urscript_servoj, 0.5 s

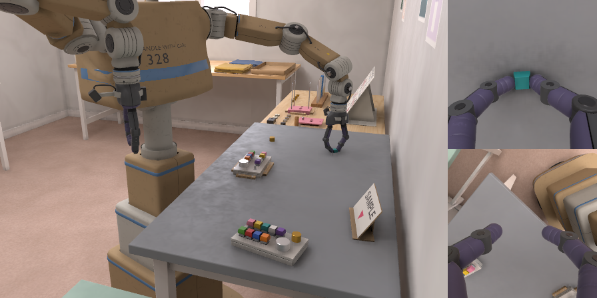R joints 126 52 -120 136 -75 14 18, 283 -319 1062, 0 0 -100, -88 47 0, 42, tips 0 -30 146, 0 29 146. L joints 81 41 -120 48 -57 17 -16, 435 494 856, 0 1 -100, 49 87 1, 14, tips 0 15 146, 0 -15 147. Torso joints 590. Base. Camera 1040 -880 1378, -60 72 -34, 77 64 -1
servoj([2.2072, 0.9145, -2.0968, 2.3686, -1.3007, 0.2504, 0.3061]) # right
rq_move(171) # right
set_thumb([0.000, -0.030, 0.146]) # right
set_index([0.000, 0.029, 0.146]) # right
servoj([1.4117, 0.7186, -2.0900, 0.8324, -0.9968, 0.2979, -0.2754]) # left
rq_move(226) # left
set_thumb([0.000, 0.015, 0.146]) # left
set_index([0.000, -0.015, 0.147]) # left
set_torso([0.590])
set_base([0.000, 0.000, 0.0000])

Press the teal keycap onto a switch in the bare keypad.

servoj([2.2081, 0.9151, -2.0965, 2.3698, -1.3010, 0.2508, 0.3069]) # right
set_thumb([0.000, -0.029, 0.146]) # right
set_index([0.000, 0.029, 0.147]) # right
servoj([1.4470, 0.7481, -2.0761, 0.8953, -1.0292, 0.2749, -0.2659]) # left
rq_move(255) # left
set_thumb([0.000, -0.014, 0.130]) # left
set_index([0.000, 0.024, 0.122]) # left
set_base([0.000, 0.000, -0.0003])
